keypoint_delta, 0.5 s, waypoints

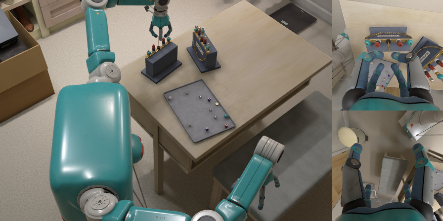R 303 1213 640, 0 100 0, -8 0 100, 126, tips 0 -73 123, 72 0 123, 0 72 123, -72 0 123. L -12 1290 1455, 1 100 0, -1 0 100, 27, tips 0 20 123, 21 0 123, 0 -21 123, -20 0 123. Base. Camera 1514, 1 79 62, 100 -1 0

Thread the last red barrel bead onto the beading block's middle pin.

R500500500t500500500m500500500r500500500 L621528352504501494493500504t500500500i500500500m500500500r499500500 B500500500
